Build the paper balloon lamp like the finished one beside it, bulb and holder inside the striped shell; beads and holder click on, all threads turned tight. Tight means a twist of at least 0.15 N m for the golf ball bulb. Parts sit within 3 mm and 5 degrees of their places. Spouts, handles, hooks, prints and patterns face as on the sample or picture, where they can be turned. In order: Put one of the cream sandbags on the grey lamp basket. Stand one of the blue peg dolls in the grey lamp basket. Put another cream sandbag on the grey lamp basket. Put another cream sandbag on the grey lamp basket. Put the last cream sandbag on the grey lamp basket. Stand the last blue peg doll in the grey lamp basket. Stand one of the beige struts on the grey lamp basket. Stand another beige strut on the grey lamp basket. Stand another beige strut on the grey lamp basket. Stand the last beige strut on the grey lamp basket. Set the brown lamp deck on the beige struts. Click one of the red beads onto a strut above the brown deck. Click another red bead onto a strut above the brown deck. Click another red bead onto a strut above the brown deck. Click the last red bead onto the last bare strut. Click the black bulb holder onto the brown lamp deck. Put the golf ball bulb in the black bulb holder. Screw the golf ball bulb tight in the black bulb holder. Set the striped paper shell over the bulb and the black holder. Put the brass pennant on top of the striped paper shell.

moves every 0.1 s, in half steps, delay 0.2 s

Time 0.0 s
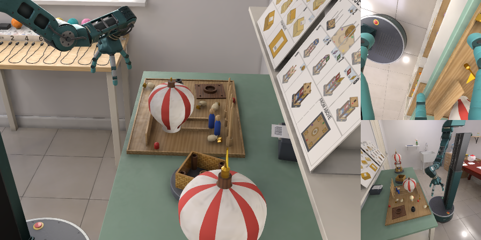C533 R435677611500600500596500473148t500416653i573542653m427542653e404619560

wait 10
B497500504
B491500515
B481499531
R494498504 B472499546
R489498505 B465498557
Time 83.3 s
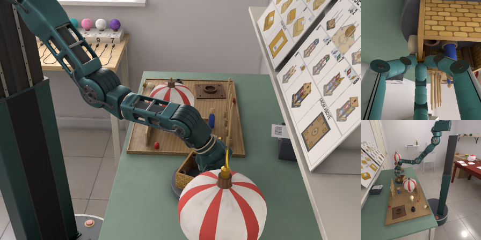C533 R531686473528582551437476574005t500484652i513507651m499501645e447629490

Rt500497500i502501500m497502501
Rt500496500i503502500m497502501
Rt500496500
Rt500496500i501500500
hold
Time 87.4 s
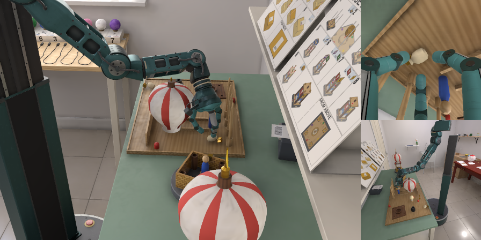C533 R528695536516599497470508595042t500471652i525515652m475515652e451631535

R507528498499500497500t500499500
R505524498i503502501
R503516499499500497500
R502508501
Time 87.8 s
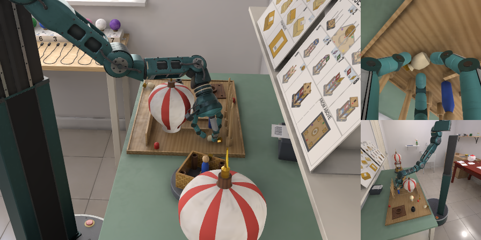C533 R529701536517598496470509595037t500472652i523513652m477514652e453629536

hold
R500500500
Rt500502500i498499500m502499500
Rt500504500i496498500m503498500
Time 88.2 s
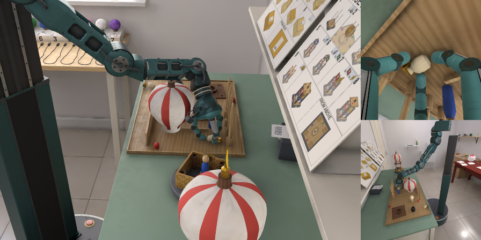C533 R529701536518598496471509595038t500472652i524514652m476514652e453629536

Rt500504500
Rt500504500i496498500m503498500
Rt500504500i496498500m503498500
Rt500504500i496498500m503498500
Rt500502500i496498500m504498500
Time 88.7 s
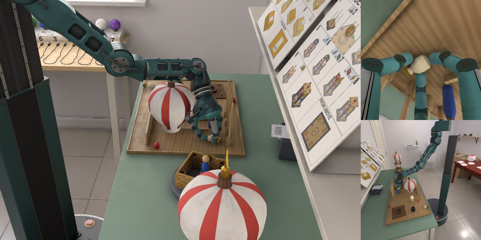C533 R529702536518598496471509595030t500476652i520512652m480512652e453629536

Rt500503499i496497498m504498498
Rt500507497i491495495m509495496
Rt500511495i486492492m513492493
Ri488493493
Ri491495496
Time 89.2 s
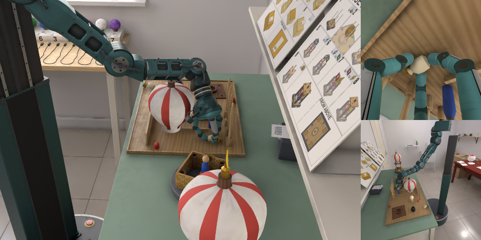C533 R529702536518598496471509595025t500478652i517510651m481511652e453629536

Ri493496497
Rm512492494
Rm512492494
R500496500
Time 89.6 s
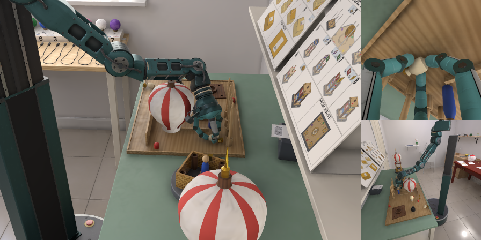C533 R529702536518598496471509595023t500479652i515508650m482511652e453629536

R498484499m512492493
R493468495499500497500m512491493
R485452482495502490500i494496497m512491493
R474442466492504480500m511491494
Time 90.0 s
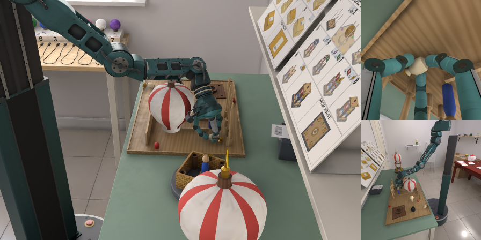C533 R529699536518598496471510595023t500479652i515508650m482510652e451631535

R459438448487508470500m511491494
R449442434484510461500m511491493
R443448425480510453500m511490493
R443454421480512449500m511490494
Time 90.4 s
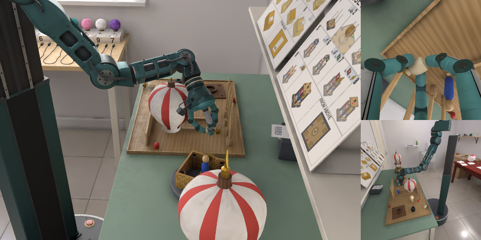C533 R523687527535593488477521595023t500479652i515508650m482510651e433643530

R442466418480512447500m511490494
R441476414481510445500i494496498m511490494
R439490413482508447500m511490494
R439502413484508450500i494496498m511489494
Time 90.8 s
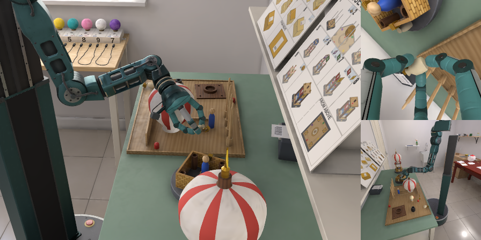C533 R511677509565571472497539592023t500479652i515508650m482510651e407651522

R445518421485506457500t499511495i494496497m511489494
R455536436488504466500i494496497m511489494
R477552462494502481500i495496497m511489493
R497560484m511489493
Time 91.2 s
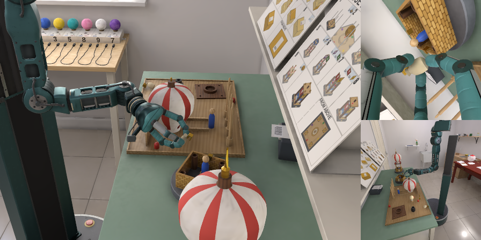C533 R500678491583542462516547587023t500479652i515508651m482511651e389651518

R506550494t499511495m511489493
R507536498t499511495i495497498m511489493
R504518499500500500500t499511495m511489493
Rm511488493
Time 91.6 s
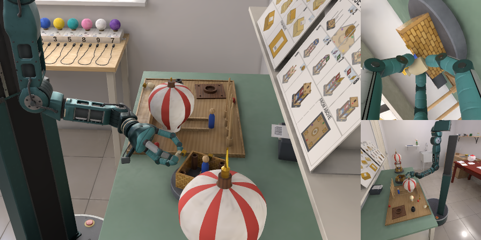C533 R499689487585536461519548586023t500479652i515509651m482510651e393651518

Rt499510495i495497498m511488493
Rt499510495m510488493
Rt499510495m510488493
R503502499t499511495i496497498m511488493
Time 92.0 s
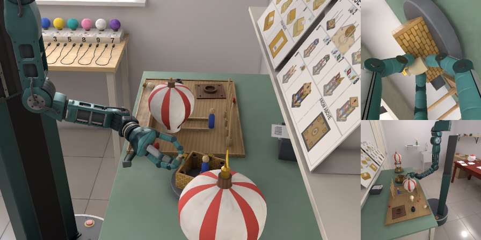C533 R499690487585536461519548586023t500479652i515509651m482510651e393651518

R505504498500502500500t499511495m510488493
R508506496t499511495m510488493
R507506498502502501500t499511495m510488493
R503508499t499511495i496497498m510488493
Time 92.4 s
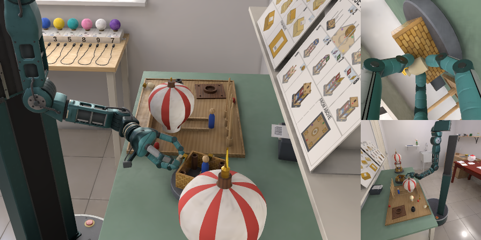C533 R500691487585536461519548586023t500479651i515509651m482510651e395651519

R497510501t499511495i496497498m510488493
R497510501i497497499m510488494
R500508500m510488494
R500506500m510488494
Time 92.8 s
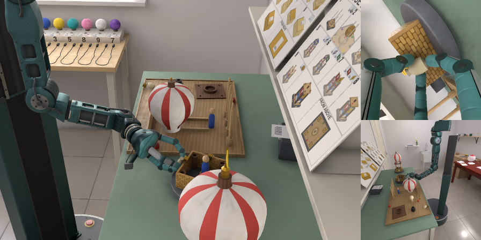C533 R500693487584537460520547586023t500479651i515509651m482510651e396651519

Rt499511495m510488493
Rt499511495m510487493
Rt499511495m511487493
Rt499508497i497498499m509491496
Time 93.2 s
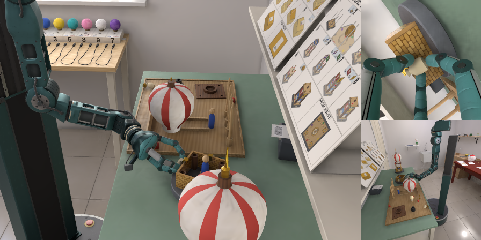C533 R500694487584537460520547586023t500479651i515509652m482510651e396651519

R497500501t500503499i499499500m503497499
Rt500499500i501500500m499500500
R497500501t500499500i501501500
R495500502t500498500i502501500m499501500
R485496506i502501500
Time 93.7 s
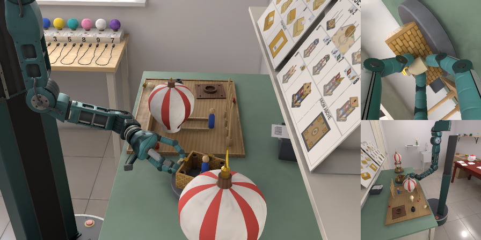C533 R500694487584537460520547586025t500477652i516509652m480511652e396651519

R477494511m499501500
R475490510m499500499
R480488508i504502500m499500500
R490492505t500499500
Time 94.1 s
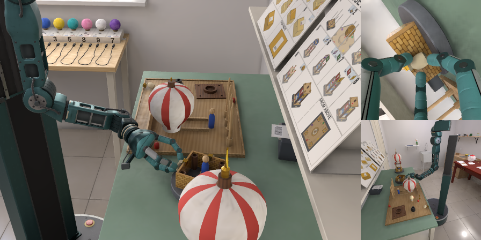C533 R496693489584537460520547586029t500476652i518510652m479512652e392651518

Ri504502501m499501501
hold
Rt500499500
R497498501
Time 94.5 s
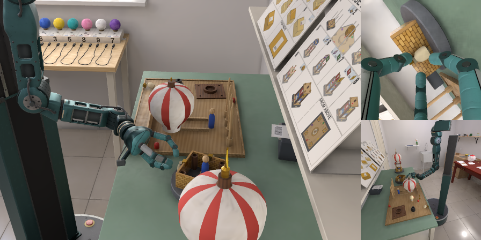C533 R494692490584537461520547586033t500475652i521512652m479512652e390651518

R483492507
R465486515t500497500i503502499m497502500
R444476527496502501500t500496500i504502499
R426466538489506502500i503502500m497502500
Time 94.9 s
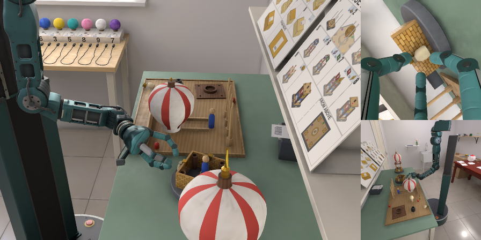C533 R492690491584537460520547586034t500474652i522513653m478513652e386651516

R418458541476514509500
R424450543465520515500
R451438551467514520500
R481428561476504526500
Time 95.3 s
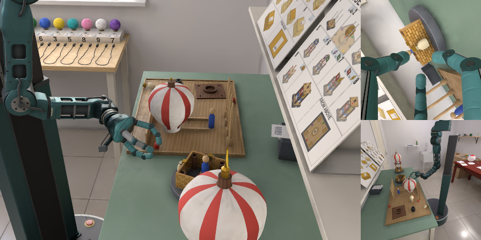C533 R478684497581535453523555580041t500471652i525515652m475514652e381649510

R498432578487496531500
R505442595495490534500
R507448602502482537500
R507450602508478543500
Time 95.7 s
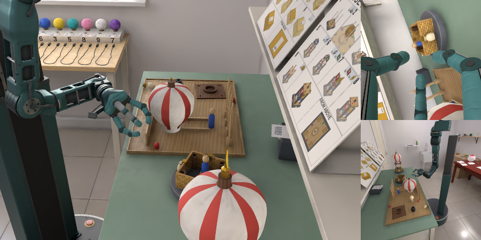C533 R471670510571540443513572568042t500471652i525515653m475515652e387650508

R507456602511474548500
R507464602513472549500
R507472606506472549500
R508482611496472547500
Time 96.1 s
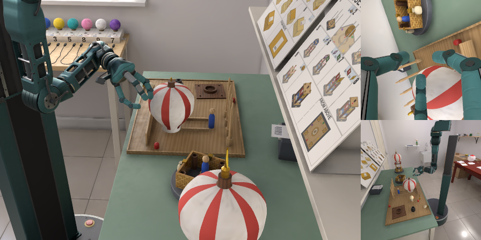C533 R472659536561568458475566571042t500471652i525515653m475515652e399651522

R508490611491472544500
R508496611492470542500
R508498611496468541500
R509498609501468540500
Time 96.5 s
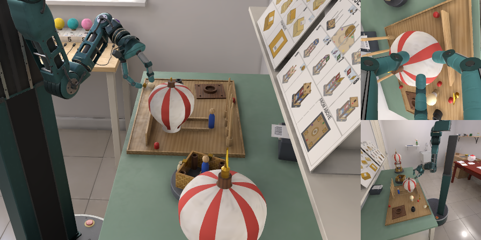C533 R473656561542585467441553561042t500471652i525515653m475515652e411647542

R509498609507468541500
R509498609511470540500
R509500609516470539500
R511500610520470541500
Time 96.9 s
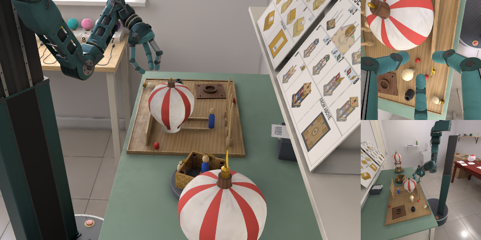C533 R475656585521595476415530543042t500471652i525515653m475515652e420638559

R511500608527474543500
R511502608531476545500
R507510606530480540500
R503522601527484533500
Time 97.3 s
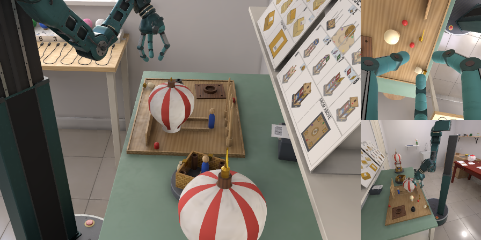C533 R476656610493599492403495525042t500471652i525515653m475515652e432625570

R496538579518492521500
R489550556
R487548531504500501500
R490538511
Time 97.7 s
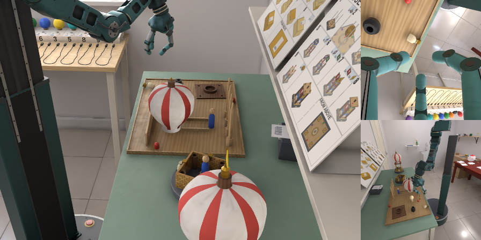C533 R475662629472596504405472513042t500471652i525515653m475515652e437615577

R496520501
hold
hold
hold
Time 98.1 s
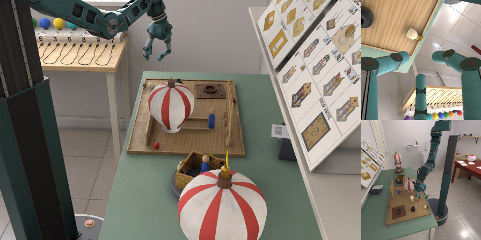C533 R473668632472596505405472512042t500471652i525515653m475515652e436616577

R500502500
R500510500e500510500
R500522500e500524500
R500536500e500538500
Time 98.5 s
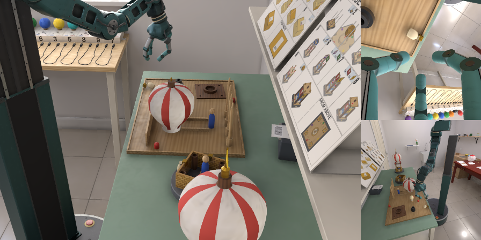C533 R473668632472596505405472512042t500471652i525515653m475515652e436616577

R500548500e498546499
R500556500e499548497
R500552500e499546497
R500544500e500544500
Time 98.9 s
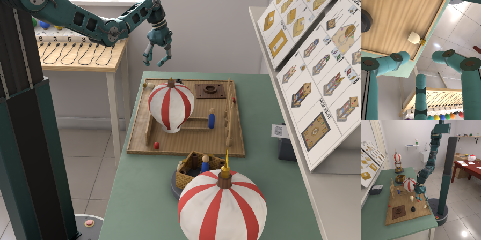C533 R473678632472596505405472512042t500471652i525515653m475515652e436626577

R500544500e500544500
R501542498e500544500
R501540498e498544499
R500534500e500542500
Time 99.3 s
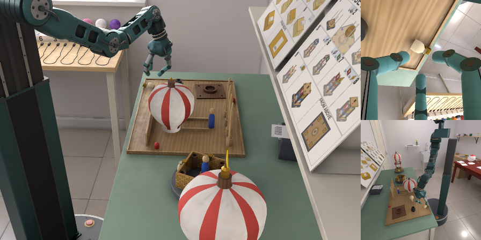C533 R473688632472596505405472512042t500471652i525515653m475515652e436635577

R500522500e500532500
hold
hold
hold
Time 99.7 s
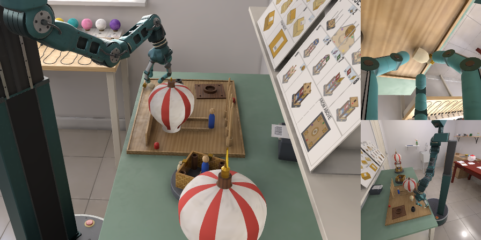C533 R474694632472596505405472512042t500471652i525515653m475515652e436642577

hold
hold
R497502501498502495500
R493506502497502490500t500502500i499499500m501499500
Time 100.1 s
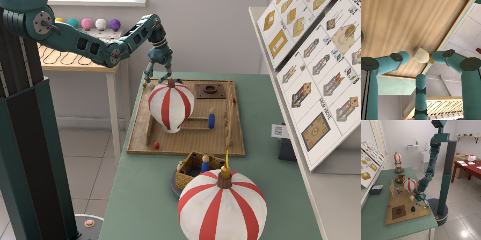C533 R474694632472596505405472512042t500471652i525515653m475515652e436642577

R489518502495502490500i496498499m504498499
R489528502496502492500t500501500i499499500m501499500
R491528501t500502500i496498499m504498499
R493524502t500500501i501501500m499501500
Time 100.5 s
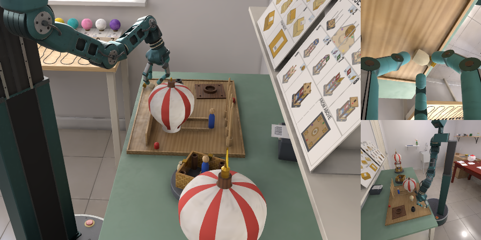C533 R472698632479598503403478515037t500472652i523513652m477513652e433643577

R497514501
Rm498501501
R500500500
Rt500504499i498499500m501499500
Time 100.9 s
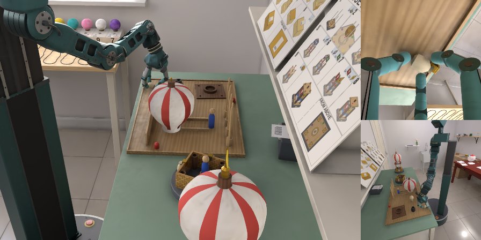C533 R471701633479598503403479515039t500472653i524514652m476514652e432644577

Rt500503499m502499499
Rt500507498i493496498m507496498
R500502500t500501500i498499500m502499500
Rt500503499i496498499m504498499
Rt500506498i492496497m507496497
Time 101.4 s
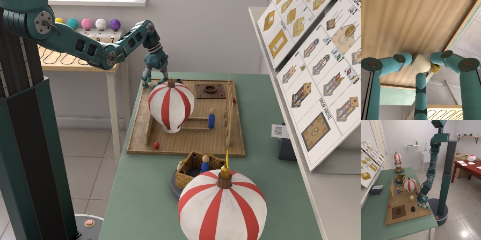C533 R471701633479598503403479515030t500477652i520512651m479512651e432644577

Rt500507498m508495497
Rt500505499i494497498m506497498
R500502500t500505498i494496497m506496497
Ri493496497m507496497
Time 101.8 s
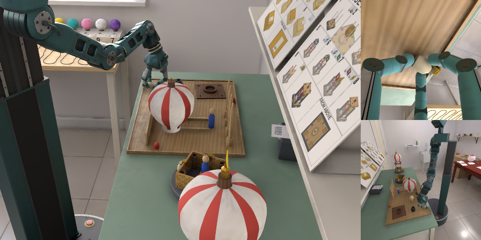C533 R471701633479598503403479515026t500479651i519511651m481511651e432644577

hold
Ri492496497
Rt500505498m508496497
hold
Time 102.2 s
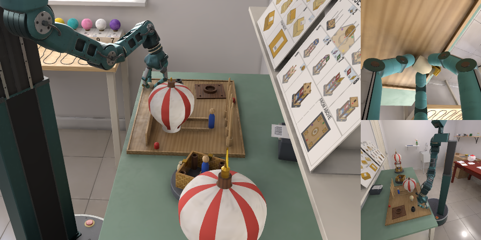C533 R471701633479598503403479515025t500480651i519511651m481511651e432644577

Ri492495496
R501498498t500506498i491495496m509495496
R501482496
R499466491501502498500
R491454478507506498500i490495496m510495496
R482450462515512499500t500506497m510495495
R477456445525514500500i489494495m511494495
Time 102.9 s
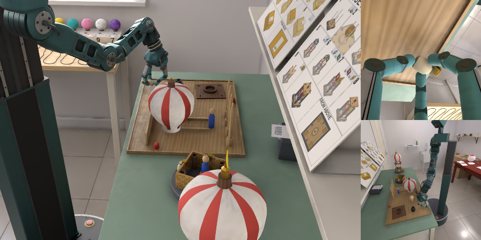C533 R471695631480598506404479516025t500480651i518511651m481511651e431647575

R472464435535516504500i489494495m511494495
R469468426544520507500t500506497i489495495m511495495
R464468420552522508500i489495495m511495495
R462472419558524510500i489495495m511495495
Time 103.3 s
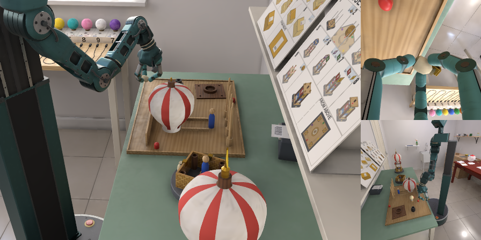C533 R465686618481593533406473523025t500481651i518511651m482511651e426663558

R464474420561524513500t500501500i488494494m512494494
R468476417562522515500i487494494m512495494
R473478414562522515500i487495494m512495494
R480480406557524513500i487495494m512495494
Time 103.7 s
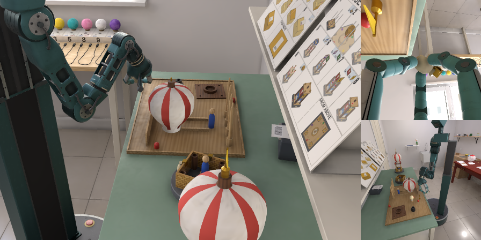C533 R457680602484567572413455522022t500484649i518511651m482511651e412675531

R487484398549528511500i487495494m513496495
R496490395538530507500i487496494m513496495
R507494394526530505500i487496494m513496495
R515498395513532505500i487496494m513496494
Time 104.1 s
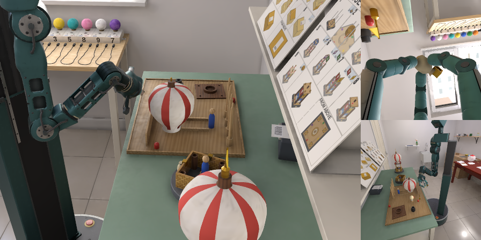C533 R455676583495538593421442519022t500484649i518511651m482511651e393677517

R522502395502532505500i486496494m513497494
R523502396490530509500i486496494m514497494
R523500396481530512500t500500501i486497494m514497494
R528502395492530510500i486497494m514497494
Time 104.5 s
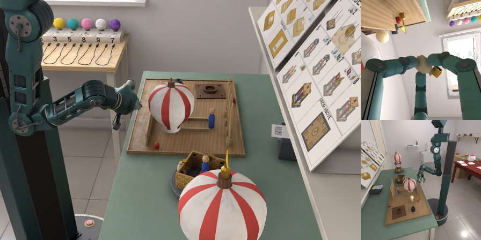C533 R459674558519532593431437535022t500484649i518510651m482510651e379675523

R532504395509532503500i486497494m514497494
R538504397517532500500i486497494m514497494
R541502400516530501500i486497494m514497494
R547502402510528508500i486497494m514497494
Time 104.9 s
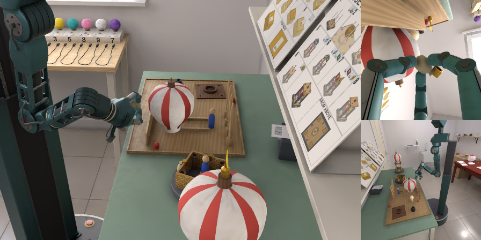C533 R466675535539529587443433548022t500484650i518511651m482510651e386676527

R551500403503524516500i486497494m514498494
R554500405498520525500t500499500i486497494m514498494
R554498405498518531500i485497494m514498494
R552498406503518527500i485498494m514498494
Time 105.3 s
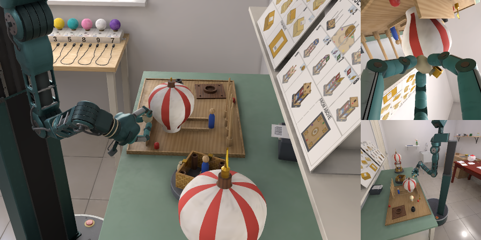C533 R477675514551531580460426554022t500484650i518511651m482510651e400677517

R552500404511518518500i486498494m514498494
R552500404516516516500i486498494m514498494
R552500406514512520500i486498494m514498494
R552500406514510522500i486498494m514498494
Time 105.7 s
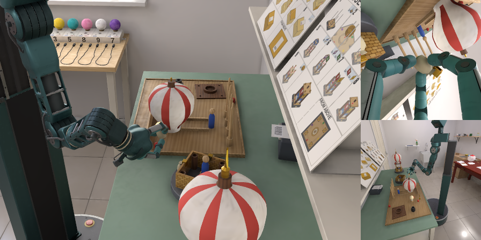C533 R489675493556534576480417552023t500483650i518511651m482510651e415674500

R554500406512508521500i486498494m514499494
R554502406510504527500i486498494m514499494
R553504408507500534500i486498494m514499494
R544512422502496537500i485498494m514499494
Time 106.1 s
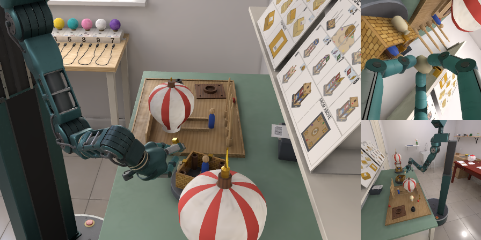C533 R500675472553536577497410544023t500483650i518510651m482510651e429662482

R535522442497494539500i485498494m514499494
R524538466496494530500i485498494m514499494
R513552488497498514500i486498494m514499495
R506554502i485498494m514498495
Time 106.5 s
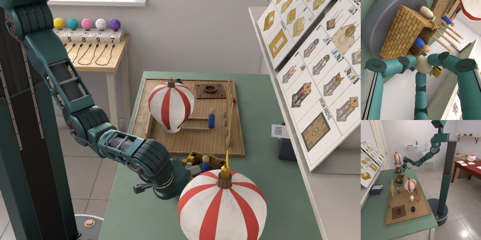C533 R508680459539547579518412544023t500483650i518510651m482511650e444644469

R502542505i485498494m514498495
R501526503i485498493m515498494
R499512502499500502500i485498494m515498494
Ri485498494m515498494
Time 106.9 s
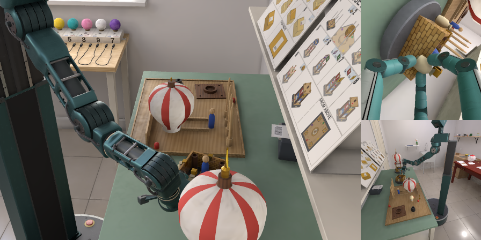C533 R509689459538548579520412544023t500483650i518510651m482511651e445643469

Ri486499494m514499494
R500498500i486499494m514499494
R503500503498500499500i486499494m514498494
R507502505496500499500i485498494m514498494
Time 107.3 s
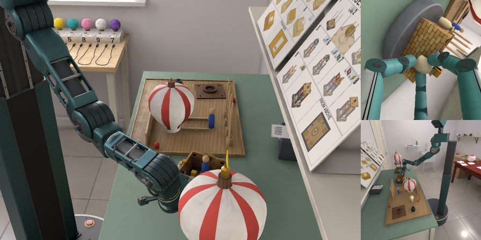C533 R509689459538549579521413544023t500483650i518510651m482511650e445643469

R506504506496500499500i485498494m514498494
R506506506496498499500i486498494m514499494
R504508506i486498494m514499495
R502508501i486498494m514499495
